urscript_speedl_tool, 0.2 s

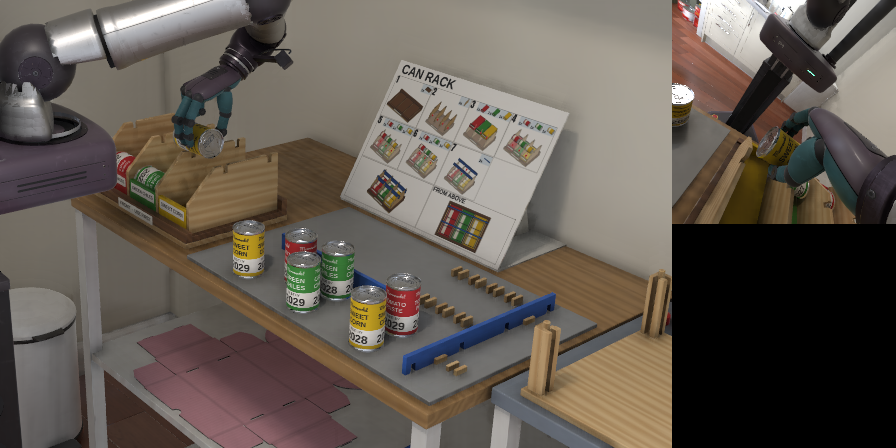R -218 662 1906, -15 98 -13, -74 -20 -64, 47, tips 15 14 124, 24 76 125, 7 76 125, -10 43 56, -22 42 51. Base. Camera 1662, 1 39 92, 100 -4 0

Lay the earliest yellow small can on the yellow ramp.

speedl(in_tool([-0.006, -0.002, 0.031, 0.00, -0.17, -0.03]), a=5)
rq_move(168)
set_thumb([0.000, 0.000, 0.000])
set_index([0.000, 0.000, 0.000])
set_middle([0.000, 0.000, 0.000])
set_ring([0.000, 0.000, 0.000])
set_little([0.000, 0.000, 0.000])
set_base([0.000, 0.000, 0.00])
